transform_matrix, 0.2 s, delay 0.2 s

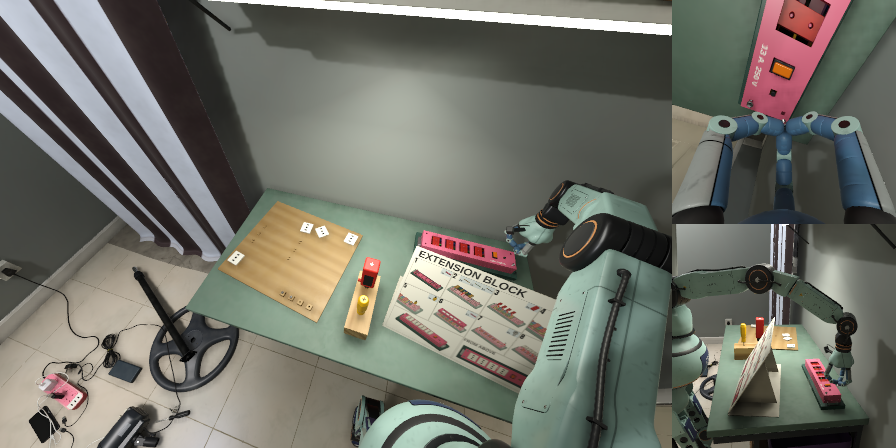R 636 -242 95, 0 0 -100, 99 -15 0, 3, tips 0 -9 132, 9 6 133, -8 5 133. Base. Camera 40 231 804, 58 17 -79, 29 -96 0
matrix: 0.150 0.989 0.000 0.636 0.989 -0.150 -0.004 -0.242 -0.004 0.001 -1.000 0.095; gripper: 0.003; thumb: 0.000 -0.009 0.132; index: 0.009 0.006 0.133; middle: -0.008 0.005 0.133
base: 0.000 0.000 0.000

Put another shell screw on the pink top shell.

matrix: 0.160 0.987 0.009 0.637 0.987 -0.160 -0.006 -0.249 -0.004 0.010 -1.000 0.079; gripper: 0.000; thumb: 0.000 -0.006 0.129; index: 0.005 0.002 0.129; middle: -0.006 0.004 0.131
